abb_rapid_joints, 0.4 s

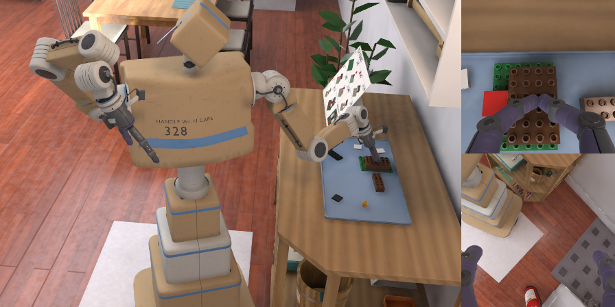R joints 150 28 -114 81 -84 63 122, 370 -194 1286, 2 40 -92, 91 36 18, 126, tips 0 -74 146, 0 74 147. L joints 13 26 115 87 8 -84 35, -29 776 833, 15 48 -87, 95 -31 0, 0, tips 0 7 145, 0 -6 146. Torso joints 527. Base. Camera 1524 -268 2058, -80 22 -57, 25 97 2
T_ROB_R: MoveAbsJ [149.7,28.0,-114.1,80.6,-83.8,62.7,122.1], vmax, fine, tool0;
T_ROB_R: g_MoveTo 126.1;
T_ROB_R: Set_thumb [0.0,-74.4,146.1];
T_ROB_R: Set_index [0.0,73.6,146.7];
T_ROB_L: MoveAbsJ [13.2,26.1,114.6,86.9,8.4,-83.8,35.3], vmax, fine, tool0;
T_ROB_L: g_MoveTo 0.0;
T_ROB_L: Set_thumb [0.0,7.0,144.6];
T_ROB_L: Set_index [0.0,-5.5,145.7];
Set_torso [527.3];
Set_base [0.0,0.0,0.0];

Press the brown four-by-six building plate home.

T_ROB_L: MoveAbsJ [12.9,26.3,114.1,87.2,8.7,-84.7,35.5], vmax, fine, tool0;
T_ROB_L: g_MoveTo 1.0;
T_ROB_L: Set_thumb [0.0,12.9,145.7];
T_ROB_L: Set_index [0.0,-9.6,145.8];
